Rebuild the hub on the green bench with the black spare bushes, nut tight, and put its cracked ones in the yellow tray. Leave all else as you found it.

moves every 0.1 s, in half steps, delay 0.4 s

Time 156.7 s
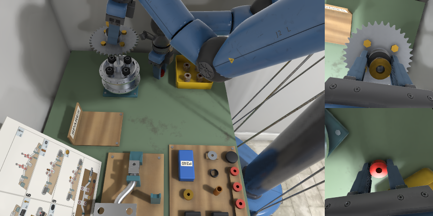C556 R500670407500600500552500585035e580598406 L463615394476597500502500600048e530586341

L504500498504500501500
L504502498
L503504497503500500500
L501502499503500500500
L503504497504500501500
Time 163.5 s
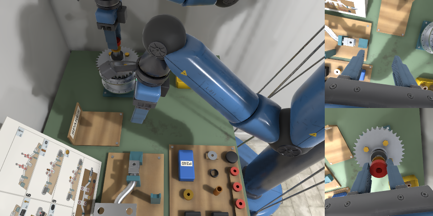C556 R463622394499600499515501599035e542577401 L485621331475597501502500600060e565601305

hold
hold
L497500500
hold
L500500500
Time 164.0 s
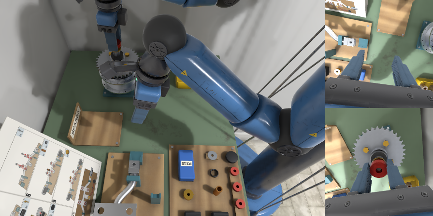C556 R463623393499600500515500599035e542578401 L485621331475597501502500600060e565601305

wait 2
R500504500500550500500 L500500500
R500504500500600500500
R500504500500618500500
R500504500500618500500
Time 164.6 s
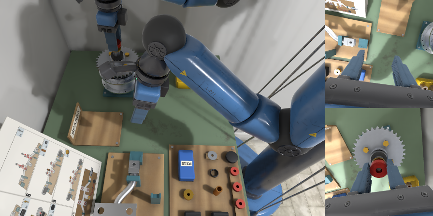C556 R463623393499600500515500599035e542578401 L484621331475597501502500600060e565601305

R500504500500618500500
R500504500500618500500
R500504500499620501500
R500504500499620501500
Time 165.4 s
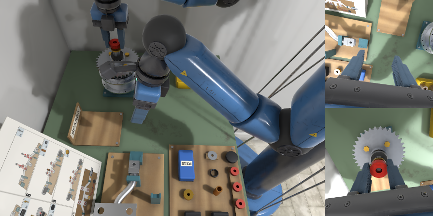C556 R463623394500600500599500484035e542578401 L484621331475597501502500600060e565601305

R500504500500618500500
R500502500500620500500
R499502501501620501500
R499502501501618501500
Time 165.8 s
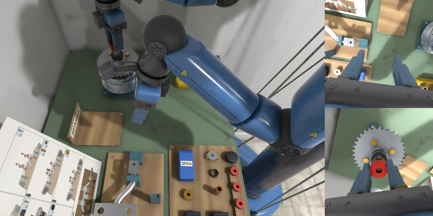C556 R464623393500600500549500413035e542577401 L484621331475597501502500600060e565601305

R499502501501618501500
R499502501500618500500
R499502501500618500500
R499502501501618501500
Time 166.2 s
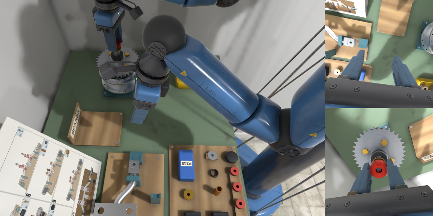C556 R464623393500600500463500407035e542577401 L484621331475597501502500600060e565601305

R499502501501618501500
R499502501500618500500
R499502501500618500500
R499502501501618501510
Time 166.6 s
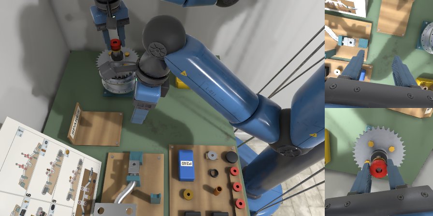C556 R463623393500600500404500471035e542577401 L484621330475597501502500600060e565601305

R500502500501618501507
R500502500500610500500
R500502500500568500500
R499500501501516501500
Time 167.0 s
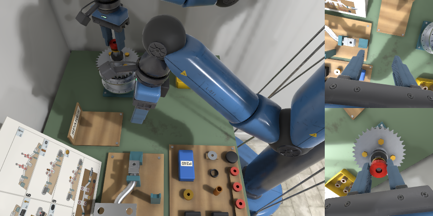C556 R463623393500600500417500556035e542577401 L484621330475597501502500600060e565601305

R500498500500454500500
R503498500500406500500
R501500501500386500500
R500500500500382500500
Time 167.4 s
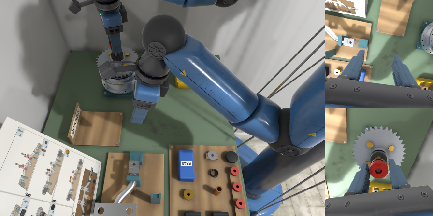C556 R463624393500600500466500594042e542577401 L484621331475597501502500600060e565601305

R500500500500382500500
R500500500500382500500
R500500500499382499500
R501498499499382499500
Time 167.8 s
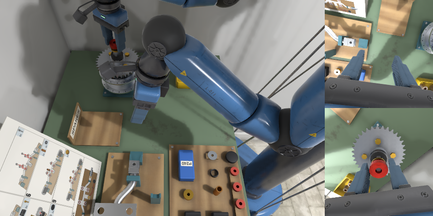C556 R463624394500600500414500551042e542578401 L484621331475597501502500600060e565601305

R501498499500382500500
R500500500500382500500
R500500500500382500500
R500500500500384500500
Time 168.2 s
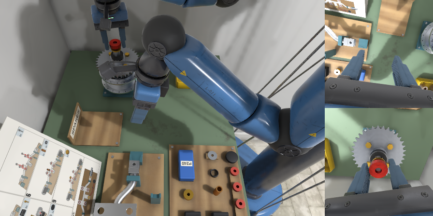C556 R463624394500600500406500465042e542578401 L484621331475597501502500600060e565601305

R501500501500384500500
R501500501500382500500
R500500500500382500500
R500500500500382500500
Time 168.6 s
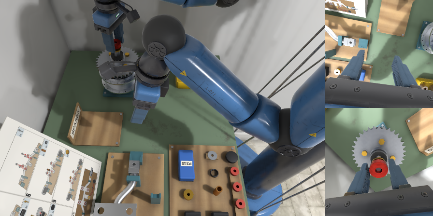C556 R463624393500600500468500405042e542578401 L484621331475597501502500600060e565601305

R500498500500382500500
R500498500501384501500
R501498499501384501500
R501500499501382499500
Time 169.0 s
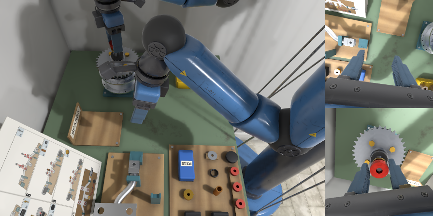C556 R463624394500600500554500416042e542578401 L484621331475597501502500600060e565601305

R500500500501382499500
R500500500500382500500
R500500500500382500500
R501500501500382500489
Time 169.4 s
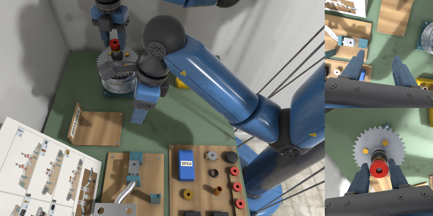C556 R463624393500600500599500489042e542578401 L484621331475597501502500600060e565601305

R500498500500384500500
R500498500500390500500
R500500500500432500500
R501500499500476500500
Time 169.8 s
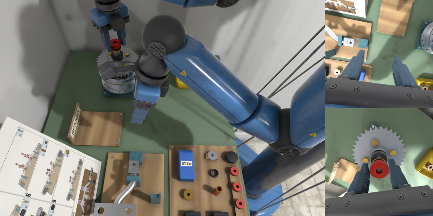C556 R463624393500600500571500570042e542578401 L484621331475597501502500600060e565601305

hold
R501500501500500500494
hold
hold
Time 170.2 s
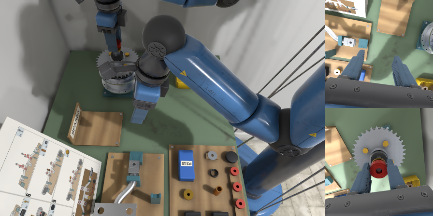C556 R463624393500600500516500599035e542578401 L484621331475597501502500600060e565601305

R500500500500550500500
R500500500500600500500
R501500499500616500500
R501500499500616500500
R501500499500618500500
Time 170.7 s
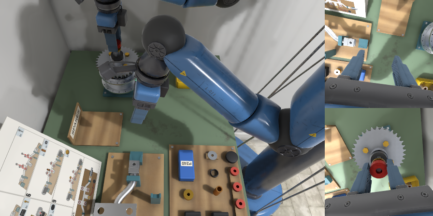C556 R463624393500600500515500599035e542578401 L484621330475597501502500600060e565601305

R501500499500618500500
R500500500500618500500
R500500500500618500500
R499500499501618501500
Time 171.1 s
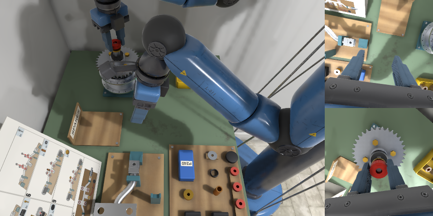C556 R463624394500600500582500557035e542578401 L484621331475597501502500600060e565601305

R499500499501618501500
R499500499499616501500
R499500499500618503500
R499500499501618501500
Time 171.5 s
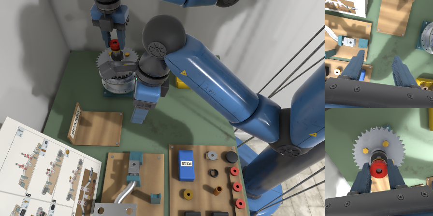C556 R463624394500600500599500483035e542577401 L484621331475597501502500600060e565601305

R497500500500618500500
R497500500501618501500
R497500500501618501500
R497500500501618501500
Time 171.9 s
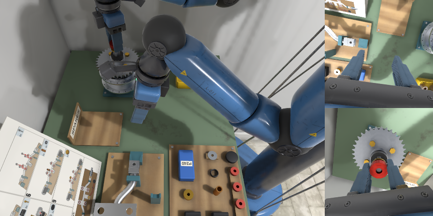C556 R464624393500600500539500408035e542578401 L484621331475597501502500600060e565601305

R499500501501618501500
R499500501501618501500
R499500501500618500500
R499500501500618500500
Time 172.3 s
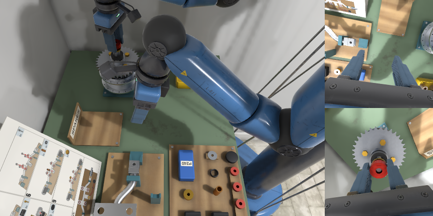C556 R464624393501600500452500412035e542577400 L484621331475597501502500600060e565601305

R499500501501618501500
R499500501501618501500
R500500503501618501510
R500500503501618501507
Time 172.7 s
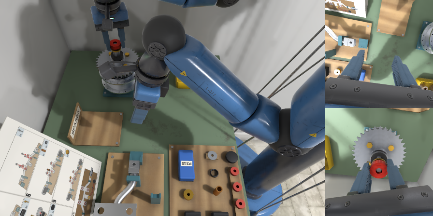C556 R463624393501600500402501482035e542577401 L484621330475597501502500600060e565601305

R501500501501608501500
R501500501501568501500
R500500500500516500500
R500500500500454500500
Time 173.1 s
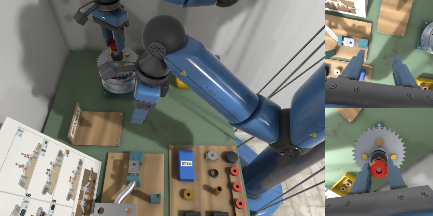C556 R463624393500600500424501565035e542577401 L484621331475597501502500600060e565601305

R500500500500406500500
R501500499500386500500
R501498499500382500500
R500498500500380500500
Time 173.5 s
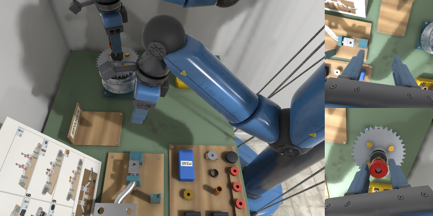C556 R463624394500600500466500594042e542578401 L484621331475597501502500600060e565601305

R500500500500380500500
R500500500500382500500
R501500501500384500500
R500500500500382500500
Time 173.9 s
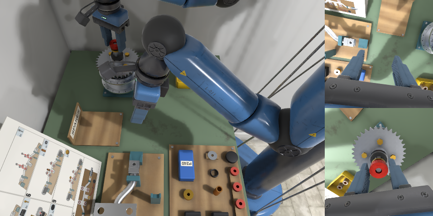C556 R463624393500600500409500541042e542578401 L484621331475597501502500600060e565601305

R500500500501382499500
R500498500501382499500
R500498500500382500500
R500500500500382500500
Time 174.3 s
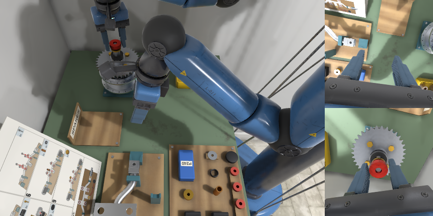C556 R463624393500600500411500454042e542578401 L484621331475597501502500600060e565601305

R501500501500382500500
R503500500500382500500
R501500499501382499500
R500500500501382499500
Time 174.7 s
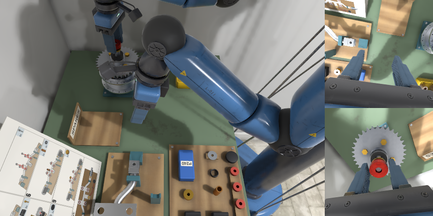C556 R463624393500600500480500402042e542578401 L484621331475597501502500600060e565601305

R500498500500382500500
R500498500500382500500
R500500500500382500500
R500500500500382500500
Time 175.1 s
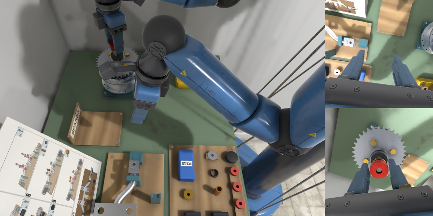C556 R463624393500600500564500423042e542578400 L484621331475597501502500600060e565601305

R500500500500382500489
R500500500501382499500
R500498500500390500500
R500498500500432500500
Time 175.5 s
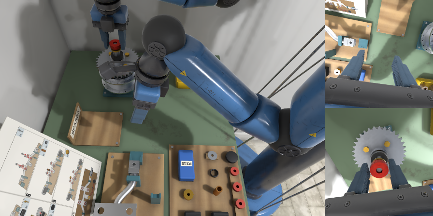C556 R463624393500600500600500502042e542578401 L484621331475597501502500600060e565601305

R500498500500484500500
R500498500500546500495
R500498500500594500500
R500498500500614500500
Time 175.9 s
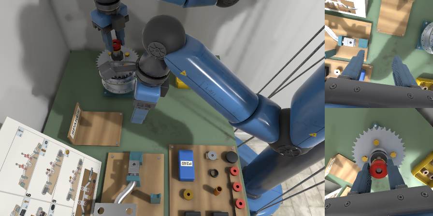C556 R463624393500600500563500578035e542578401 L484621331475597501502500600060e565601305

R500498500500618500500
R500498500501618501500
R500498500501618501500
R499498499500618500500
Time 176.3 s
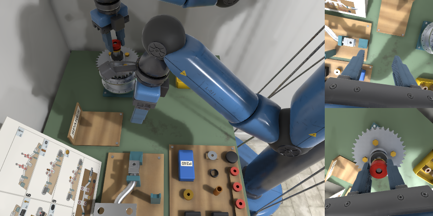C556 R463624394500600500581500559034e542578401 L484621331475597501502500600060e565601305

R499498499500618500500
R499498499500618503500
R499498499501618501500
R499498499500620500500
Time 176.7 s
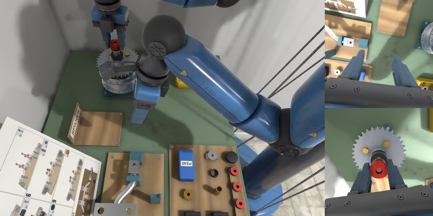C556 R463624394500600500597500474034e542578401 L484621331475597501502500600060e565601305

R497498500501618501500
R497498500501618501500
R497498500501618501500
R499498501501618501500
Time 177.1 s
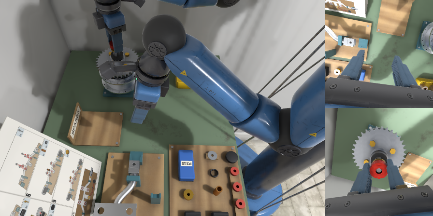C556 R464624393501600500540500408034e542578401 L484621331475597501502500600060e565601305

R499498501501618501500
R499498501501620501500
R499498501501620501500
R499498501501618501500
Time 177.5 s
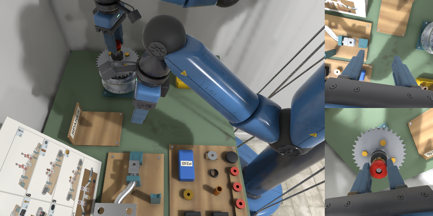C556 R464624393501600500454500411034e542577401 L484621331475597501502500600060e565601305

R499498501501618501500
R499498501501618501500
R499498501501618501510
R500498503501620501508
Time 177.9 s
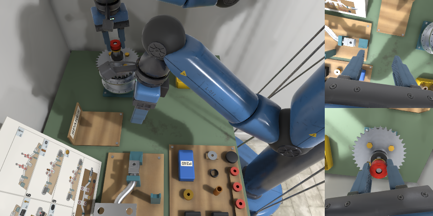C556 R463624393501600500402500481034e542578401 L484621330475597501502500600060e565601305

R501498501501612501500
R501500499500568500500
R501502499500524500500
hold
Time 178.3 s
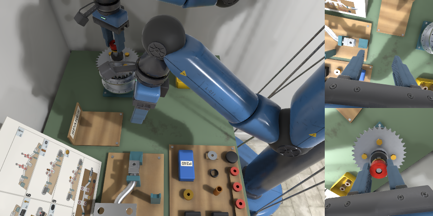C556 R463624393500600500424501565034e542577401 L484621331475597501502500600060e565601305

hold
hold
hold
R500498500500450500500
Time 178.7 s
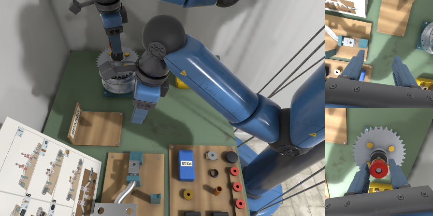C556 R463624393500600500468500595042e542578401 L484621331475597501502500600060e565601305

R500498500500400500500
R500500500500382500500
R501500501500382500500
R501500501500382500500
R500500500500382500500
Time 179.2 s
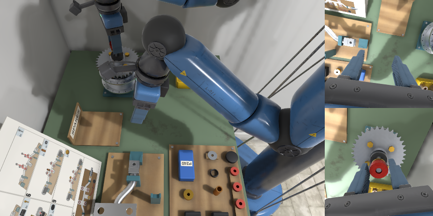C556 R463624393500600500454500589042e542578401 L484621331475597501502500600060e565601305

R500500500500382500500
R500498500501382499500
R501498499501382499500
R501500499500382500500
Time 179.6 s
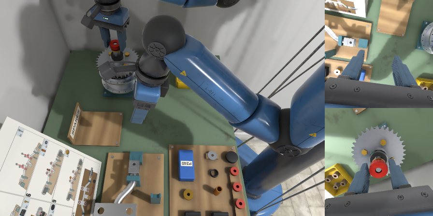C556 R463624394500600500402500520042e542578401 L484621331475597501502500600060e565601305

R500500500500382500500
R500500500500382500500
R500498500500382500500
R501500501501382499500
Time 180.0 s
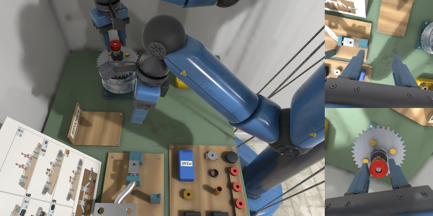C556 R463624393500600500423500436042e542578400 L484621331475597501502500600060e565601305

R501500501501382499500
R500500500500382500500
R500498500500382500500
R500498500500382500500
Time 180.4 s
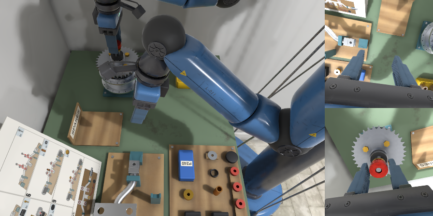C556 R463624393499600500502500400042e542578401 L484621331475597501502500600060e565601305

R500498500500382500500
R500500500501382499500
R501500499501382499500
R501500499500382500489
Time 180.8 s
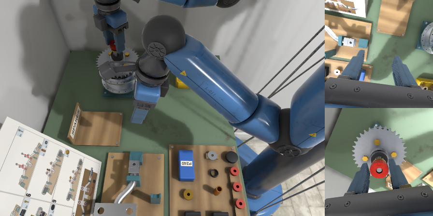C556 R463624394500600500579500439042e542578401 L484621331475597501502500600060e565601305

R500500500500382500500
R500500500500390500500
R500498500500432500500
R500498500500484500500
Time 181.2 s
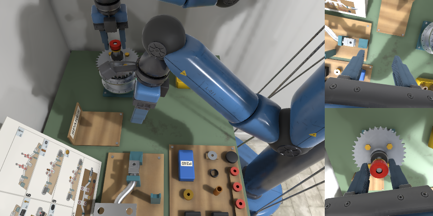C556 R463624393500600500597500524042e542578400 L484621331475597501502500600060e565601305

R500498500500544500500
R500498500500594500500
R500498500500616500495
R500498500500618500500
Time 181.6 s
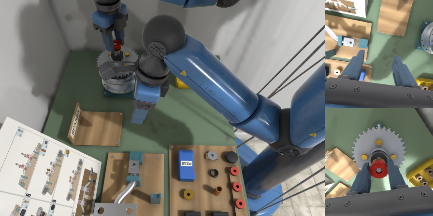C556 R463624393500600500556500583036e542578401 L484621331475597501502500600060e565601305

R500498500500618500500
R500498500501618501500
R500498500501618501500
R500498500499620501500
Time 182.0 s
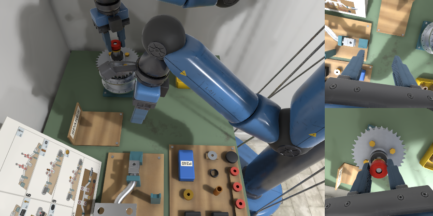C556 R463624393500600500592500540035e542578401 L484621331475597501502500600060e565601305

R500498500499618501500
R500498500501618501500
R500498500501618501500
R500498500500620500500
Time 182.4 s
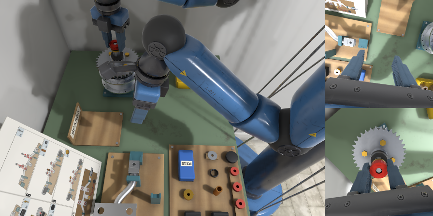C556 R463625393500600500589500454035e542578400 L484621331475597501502500600060e565601305

R500498500500618500500
R499498501500618500500
R499498501500620500500
R499498501501620501500
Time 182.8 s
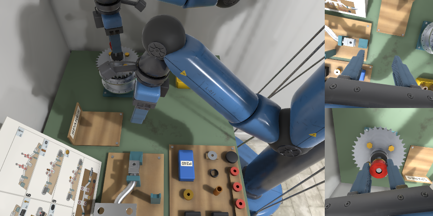C556 R464625393500600500519500402035e542578401 L484621331475597501502500600060e565601305

R499498501501618501500
R499498501501618501500
R499498501500618500500
R499498501500618500500
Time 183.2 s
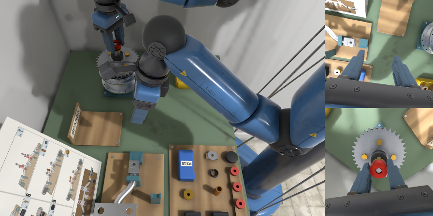C556 R464625393501600500435500424035e542578401 L484621330475597501502500600060e565601305

R499498501501618501500
R499498501501618501510
R500498500501620501507
R500498500500610500500
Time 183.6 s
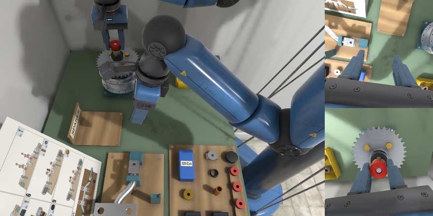C556 R463625393500600500400500504035e542578401 L484621330475597501502500600060e565601305

R500498500500568500500
R500498500501516501500
R501500501500454500500
R501502501500406500500
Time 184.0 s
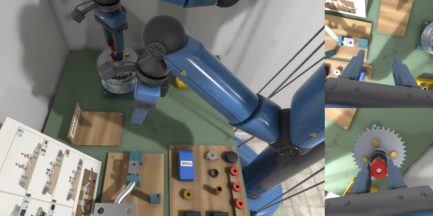C556 R463625393500600500440500580035e542578401 L484621331475597501502500600060e565601305

R500500500500386500500
R501500499500384500500
R501500499500382500500
R500500500500382500500
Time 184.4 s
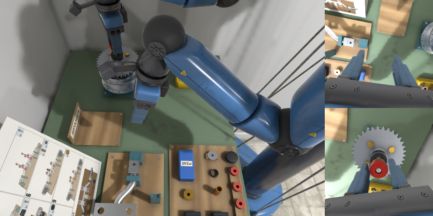C556 R463625393500600500453500588042e542578401 L484621331475597501502500600060e565601305

R500498500500382500500
R501498501500382500500
R501500501501384499500
R500500500501384499500
